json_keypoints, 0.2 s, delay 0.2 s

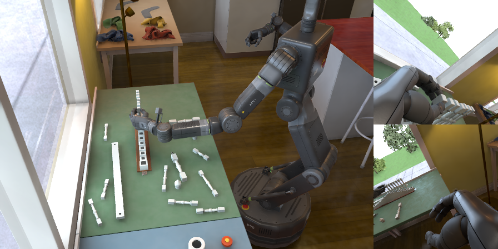R 370 -295 1077, -22 84 -50, 97 25 0, 24, tips 15 27 124, 24 66 125, 6 66 125, -10 40 66, -22 39 59. L 569 530 970, 71 -70 -7, -70 -71 -1, 9, tips 17 -35 123, 23 -59 125, 5 -59 125, -10 -43 56, -22 -42 51. Base. Camera -414 1511 1893, 46 -66 -59, -82 -58 0
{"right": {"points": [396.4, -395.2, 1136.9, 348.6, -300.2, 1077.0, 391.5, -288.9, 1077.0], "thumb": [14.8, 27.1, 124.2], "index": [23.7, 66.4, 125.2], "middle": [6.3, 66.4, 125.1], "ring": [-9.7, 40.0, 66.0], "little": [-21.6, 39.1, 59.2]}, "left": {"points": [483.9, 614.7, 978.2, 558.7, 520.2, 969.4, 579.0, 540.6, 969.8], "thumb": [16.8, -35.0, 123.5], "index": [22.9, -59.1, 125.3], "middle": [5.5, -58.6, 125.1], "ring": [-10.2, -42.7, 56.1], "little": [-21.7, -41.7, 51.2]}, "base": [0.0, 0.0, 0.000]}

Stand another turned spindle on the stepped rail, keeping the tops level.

{"right": {"points": [397.5, -394.2, 1137.1, 349.6, -299.3, 1077.1, 392.5, -288.0, 1077.0], "thumb": [15.5, 26.5, 124.3], "index": [23.7, 66.5, 125.2], "middle": [6.3, 66.6, 125.2], "ring": [-9.8, 40.0, 66.2], "little": [-21.3, 39.1, 58.5]}, "left": {"points": [483.5, 612.7, 975.1, 560.9, 521.0, 964.9, 575.1, 535.1, 964.8], "thumb": [15.2, -62.1, 111.8], "index": [21.5, -45.6, 120.1], "middle": [5.4, -44.2, 118.1], "ring": [-10.4, -42.9, 55.9], "little": [-21.9, -41.6, 51.7]}}
